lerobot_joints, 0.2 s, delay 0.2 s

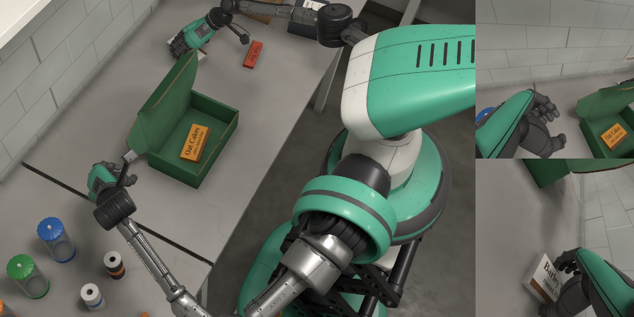R joints 70 38 -77 41 121 -43 -106, 685 -316 17, 48 -13 -87, 26 97 0, 70, tips 15 5 125, 21 90 126, 4 92 126, -12 93 122, -27 91 109. L joints 37 67 -19 104 92 -64 36, 515 262 245, -7 -64 -76, -100 0 10, 30, tips 15 -24 124, 21 -69 125, 4 -69 125, -12 -70 122, -28 -72 109. Torso joints 285. Base. Camera 70 706 1321, 19 -48 -85, -89 -46 6
{"right_j1.pos": 70.5, "right_j2.pos": 38.1, "right_j3.pos": -77.2, "right_j4.pos": 41.0, "right_j5.pos": 120.7, "right_j6.pos": -43.2, "right_j7.pos": -105.8, "right_grip.pos": 73, "right_thumb_x.pos": 14.9, "right_thumb_y.pos": 5.4, "right_thumb_z.pos": 125.0, "right_index_x.pos": 20.8, "right_index_y.pos": 89.7, "right_index_z.pos": 125.7, "right_middle_x.pos": 3.9, "right_middle_y.pos": 91.9, "right_middle_z.pos": 125.7, "right_ring_x.pos": -12.4, "right_ring_y.pos": 93.1, "right_ring_z.pos": 121.9, "right_little_x.pos": -26.5, "right_little_y.pos": 90.7, "right_little_z.pos": 108.5, "left_j1.pos": 36.9, "left_j2.pos": 67.2, "left_j3.pos": -19.1, "left_j4.pos": 104.1, "left_j5.pos": 92.1, "left_j6.pos": -64.0, "left_j7.pos": 35.9, "left_grip.pos": 31, "left_thumb_x.pos": 15.3, "left_thumb_y.pos": -24.3, "left_thumb_z.pos": 124.0, "left_index_x.pos": 20.9, "left_index_y.pos": -69.2, "left_index_z.pos": 124.9, "left_middle_x.pos": 4.3, "left_middle_y.pos": -69.3, "left_middle_z.pos": 125.1, "left_ring_x.pos": -12.3, "left_ring_y.pos": -69.6, "left_ring_z.pos": 121.5, "left_little_x.pos": -27.6, "left_little_y.pos": -72.1, "left_little_z.pos": 109.3, "t1.pos": 284.9, "forward.pos": 0.0, "left.pos": 0.0, "turn_left.pos": 0.0}

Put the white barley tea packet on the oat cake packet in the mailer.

{"right_j1.pos": 70.4, "right_j2.pos": 37.9, "right_j3.pos": -77.3, "right_j4.pos": 41.0, "right_j5.pos": 120.5, "right_j6.pos": -43.1, "right_j7.pos": -105.8, "right_grip.pos": 75, "right_thumb_x.pos": 14.8, "right_thumb_y.pos": 4.3, "right_thumb_z.pos": 124.7, "right_index_x.pos": 21.2, "right_index_y.pos": 88.7, "right_index_z.pos": 125.8, "right_middle_x.pos": 3.9, "right_middle_y.pos": 87.9, "right_middle_z.pos": 125.2, "right_ring_x.pos": -12.4, "right_ring_y.pos": 89.1, "right_ring_z.pos": 121.9, "right_little_x.pos": -27.5, "right_little_y.pos": 85.7, "right_little_z.pos": 109.5, "left_j1.pos": 37.0, "left_j2.pos": 67.1, "left_j3.pos": -19.1, "left_j4.pos": 104.0, "left_j5.pos": 92.1, "left_j6.pos": -64.1, "left_j7.pos": 35.9, "left_grip.pos": 32, "left_thumb_x.pos": 15.4, "left_thumb_y.pos": -23.9, "left_thumb_z.pos": 124.1, "left_index_x.pos": 20.9, "left_index_y.pos": -69.4, "left_index_z.pos": 124.9, "left_middle_x.pos": 4.3, "left_middle_y.pos": -69.0, "left_middle_z.pos": 125.2, "left_ring_x.pos": -12.3, "left_ring_y.pos": -69.6, "left_ring_z.pos": 121.5, "left_little_x.pos": -27.6, "left_little_y.pos": -72.0, "left_little_z.pos": 109.3, "t1.pos": 284.8, "forward.pos": 0.0, "left.pos": 0.0, "turn_left.pos": 0.0}
